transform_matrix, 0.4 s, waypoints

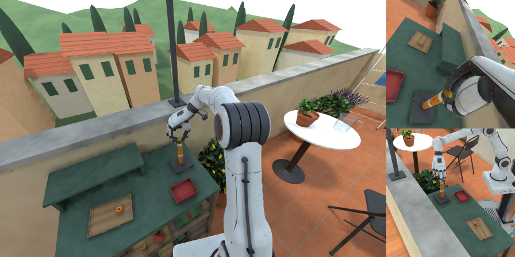R 640 94 1001, 1 0 -100, 5 100 0, 19, tips 21 47 176, 33 89 177, 9 87 177, -15 61 79, -31 59 72. Base. Camera 26 139 1566, 77 -15 -62, -20 -98 0
matrix: -0.998 0.054 0.014 0.640 0.054 0.999 -0.004 0.094 -0.015 -0.003 -1.000 1.001; gripper: 0.019; thumb: 0.021 0.047 0.176; index: 0.033 0.089 0.177; middle: 0.009 0.087 0.177; ring: -0.015 0.061 0.079; little: -0.031 0.059 0.072
base: 0.000 0.000 0.000

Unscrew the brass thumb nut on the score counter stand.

matrix: -0.914 -0.407 -0.003 0.641 -0.407 0.914 0.005 0.095 0.001 0.006 -1.000 1.001; gripper: 0.004; thumb: 0.021 0.058 0.173; index: 0.032 0.082 0.175; middle: 0.009 0.082 0.175
